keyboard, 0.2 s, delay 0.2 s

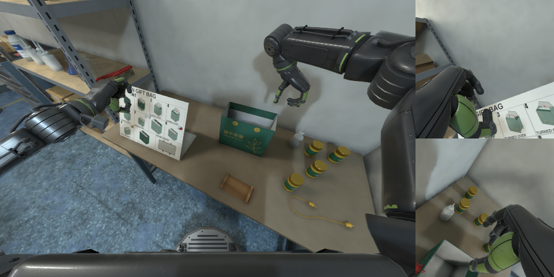R 313 324 460, 0 100 -1, 94 0 -34, 46, tips 15 7 126, 19 89 127, 5 47 102, -11 49 106, -24 55 103. L -269 284 421, 26 71 66, -11 70 -71, 17, tips 17 -25 106, 17 -69 108, 6 -44 74, -10 -40 66, -21 -39 60. Base. Head 0 50. Camera 1411, 0 77 64, 100 0 0

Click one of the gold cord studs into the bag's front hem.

R> z25 middle 0 0 -1 little 0 0 -1
